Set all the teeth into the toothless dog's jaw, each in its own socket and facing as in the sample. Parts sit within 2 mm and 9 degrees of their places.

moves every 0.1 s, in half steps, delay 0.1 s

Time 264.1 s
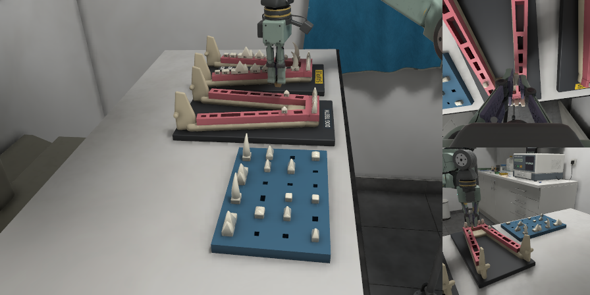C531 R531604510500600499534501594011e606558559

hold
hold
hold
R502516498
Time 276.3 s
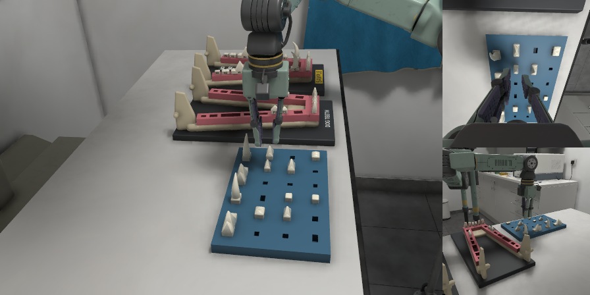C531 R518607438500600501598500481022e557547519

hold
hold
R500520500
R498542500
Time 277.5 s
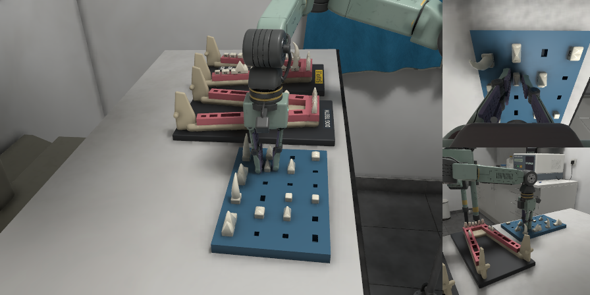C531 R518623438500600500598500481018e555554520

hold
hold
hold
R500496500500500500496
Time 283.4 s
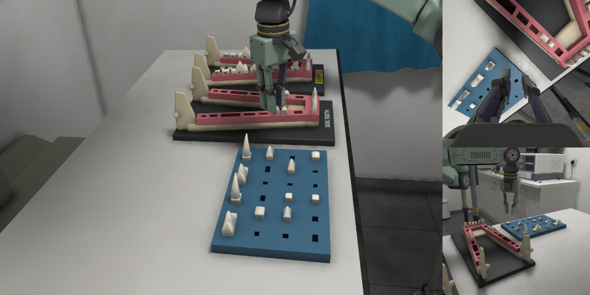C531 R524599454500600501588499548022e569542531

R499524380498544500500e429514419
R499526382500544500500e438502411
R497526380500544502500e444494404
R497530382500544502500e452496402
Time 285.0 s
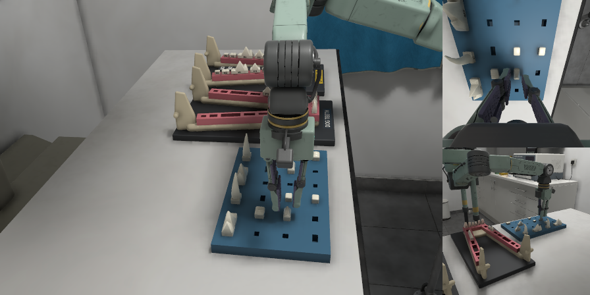C531 R523616399500600500598500481022e545547486

R502532502
R500530500
R500520500
R500512500
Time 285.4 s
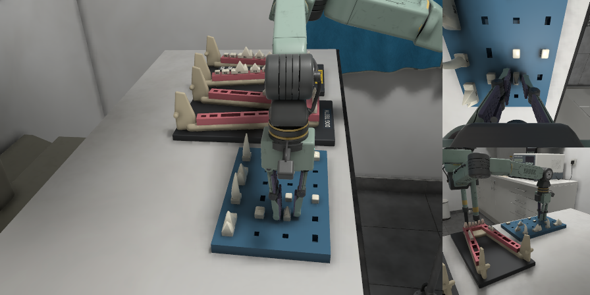C531 R523622399500600500598500481022e544549486

R500506500500500500487
hold
hold
hold
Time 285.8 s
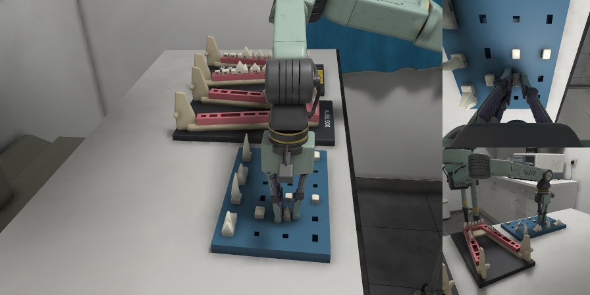C531 R523623399500600500598500481013e544550486

hold
hold
R500492500500500500496
R500476500500500500504
R500454500
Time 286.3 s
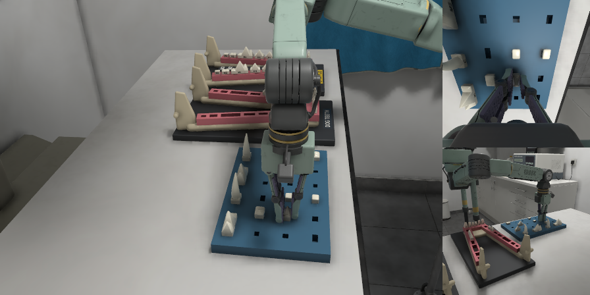C531 R523622399500600500598500481013e544549486

R500430502
R499428528500486500500
R497442568500460500500e513496565
R494460604500442498500e516524599
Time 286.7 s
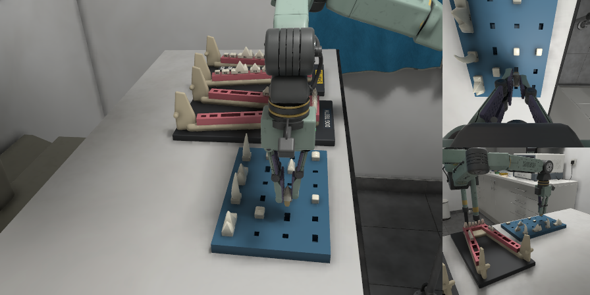C531 R523609402499600500599501488012e547544492

R493472618500434498500e524530607
R495482622502432498500
R495484622502430500500
R495488622502430500500e550506594
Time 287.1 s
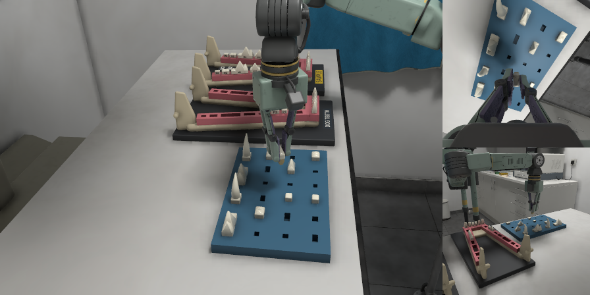C531 R522603426500600500594500534012e553549514

R493490624502430500500e554508590
R495492622502432498500e555518584
R495494620502432498500
R495498622502430500500
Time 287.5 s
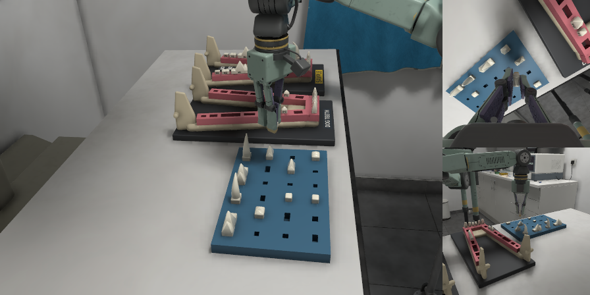C531 R521601452500600500567500575012e565552532

R493500624500430500500e567522571
R495504614500436500500e566512559
R496508600502442500500e560494545
R497512576502454500500e547488530
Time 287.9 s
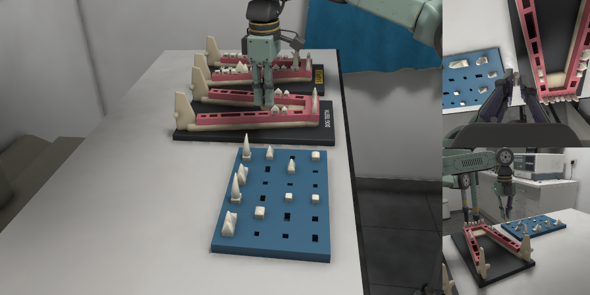C531 R520601476500600499525501597012e579556545

R496516552502470500500e529498519
R497514528500484500500e514508511
R500508510500492500500e506504504
hold
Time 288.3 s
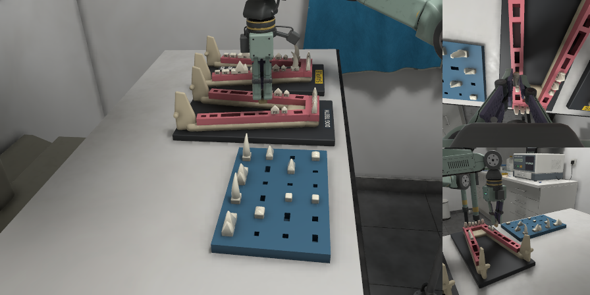C531 R519604486500600500506500600012e583556548

hold
R500500500
R500502500
R500514500
R500530498
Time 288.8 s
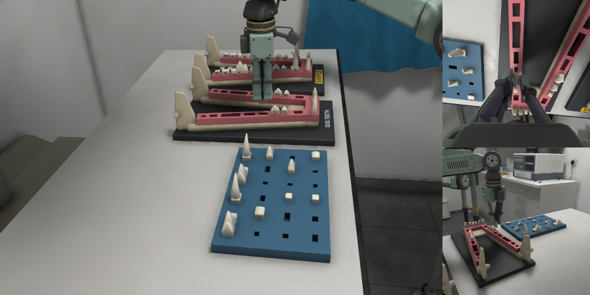C531 R519604486500600500505500600012e583556548

R500536498
R500534498
R500526500
R500520500
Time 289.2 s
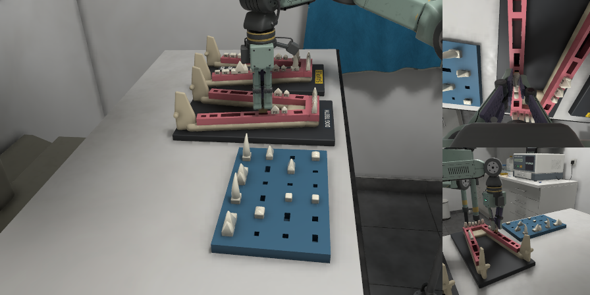C531 R519611485500600500505500600012e583559549

R500514502
R500512502
hold
R500502500
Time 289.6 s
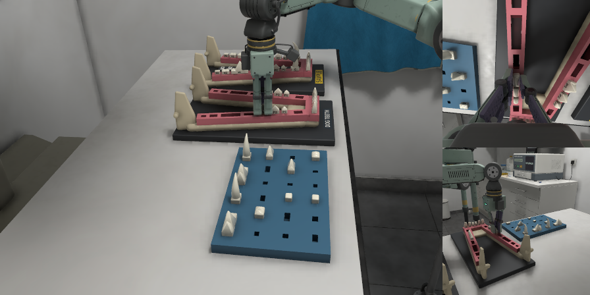C531 R519614486500600500505500600012e583561549

hold
hold
R500500500500502500510
R500500500500502500509
hold
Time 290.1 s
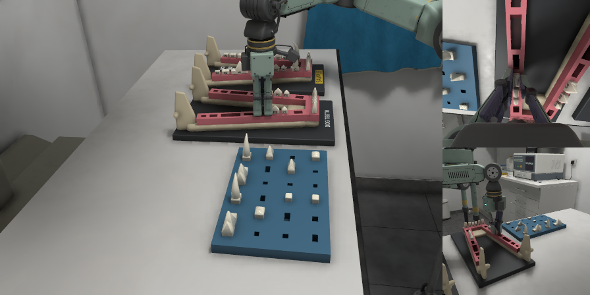C531 R519614486500600500506500600018e583561549

hold
R500492500
R500474500
R500448496500504500500
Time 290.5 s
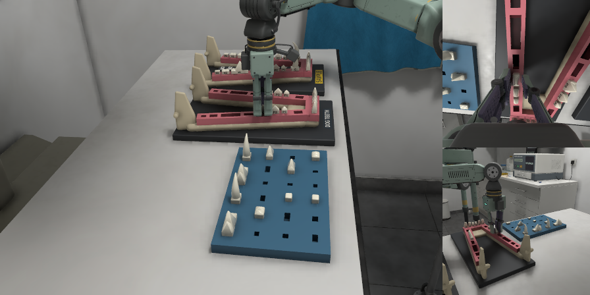C531 R519612486500600500506500600022e583560549

R501422486500518500500
R501414474500536500503
R502432460500554500500
R500454450500566498500
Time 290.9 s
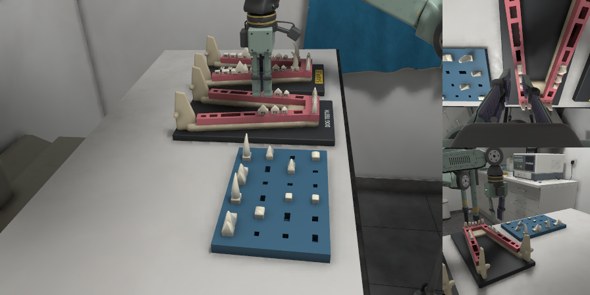C531 R520596481499600500530500595025e581550545

R500478448500570498500
R502494448500572500500
R502504448500574500500
R502512448500574500500e477482473
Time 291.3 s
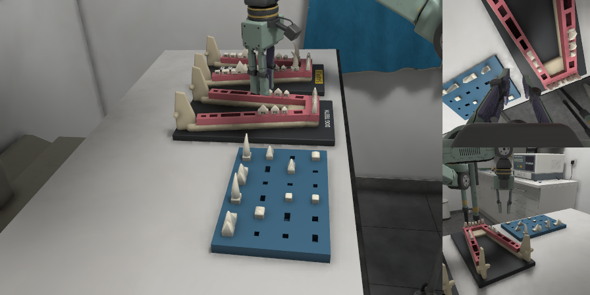C531 R520594470500600500573500569025e577542539

R500520446500574500500e469504477
R502526448500574500500e469506475
R502530448500574500500e469508475
R502534450500572502500e467520477
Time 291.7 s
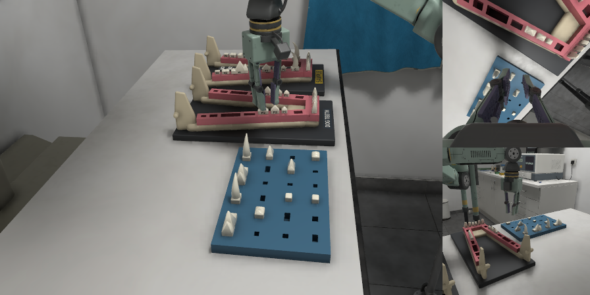C531 R520599459500600501597500522025e571542533

R500534454498562502500e469520479
R499536464498552500500
R501530474500536500500
R503524484500522500500
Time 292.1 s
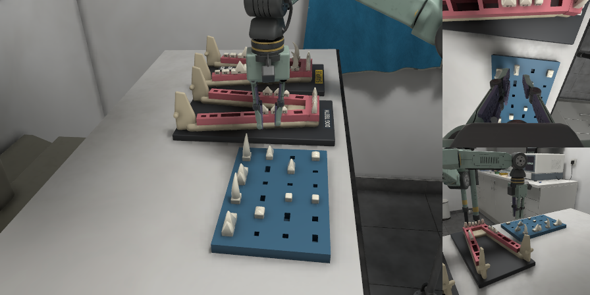C531 R520606451500600500599500485025e565544529

R500512492500510500500
hold
hold
hold
R500520502
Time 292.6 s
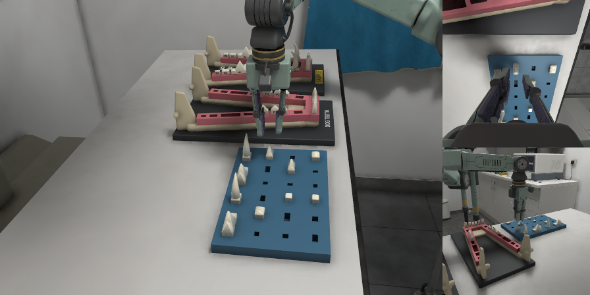C531 R520607450500600501598500481025e565545528

R498542502
R498556502
R500556500
R500546500
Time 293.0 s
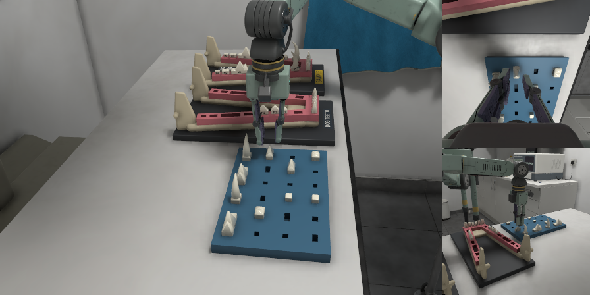C531 R520616450500600501598500481025e563549529

R500536500
R500522500
R500512500498500502485
hold
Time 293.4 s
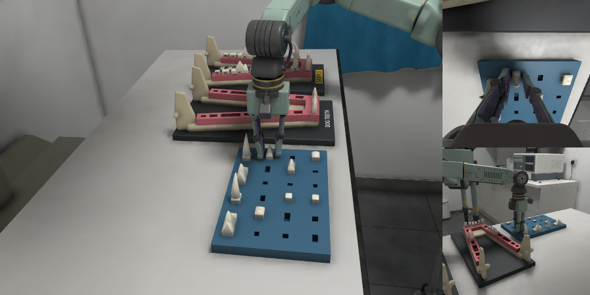C531 R520623450500600500598500481025e563552529

R500502502500500500500
R500500500
hold
hold
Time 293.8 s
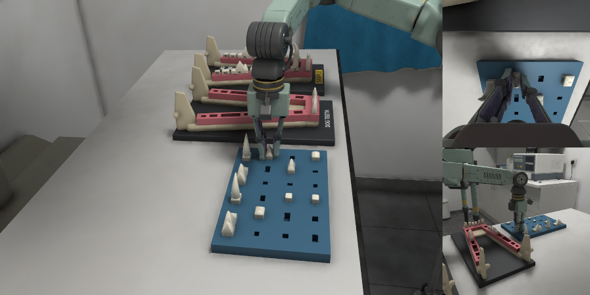C531 R520623450500600500598500481015e563552529

R500498500500500500495
R500484500
R500464500
R500436504500498500500
R499420514500492500500
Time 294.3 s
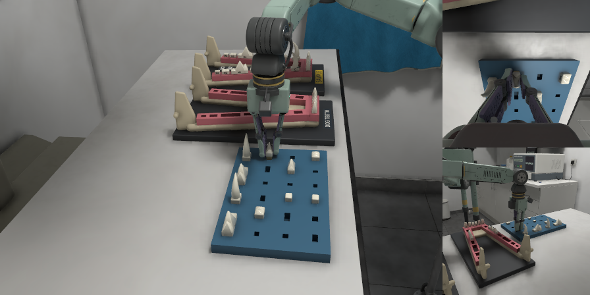C531 R520618450500600500598500481015e564549529

R496426554500466500500
R494446596500440500500
R493466620500426498500
R493474628502420498500
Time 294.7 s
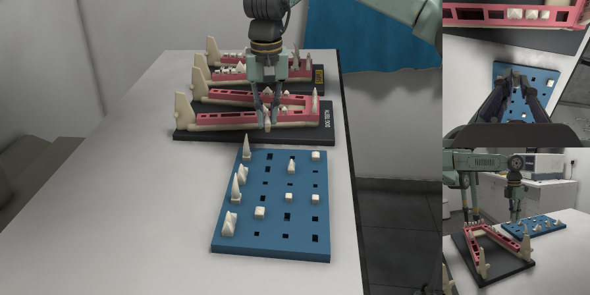C531 R519604464499600499599501511015e574548539

R493482626502420500500
R493486626502420500500
R493492628502420500500
R493494624500420500500e561504535
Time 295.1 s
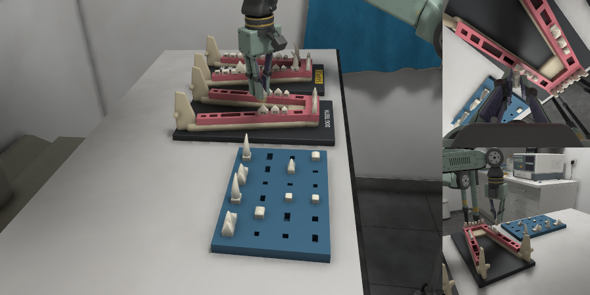C531 R518600490500600500578500563015e587554550

R494500610500430500500e553498526
R496506594502440500500e539506520
R495516566502458500500
R496518540502472500500
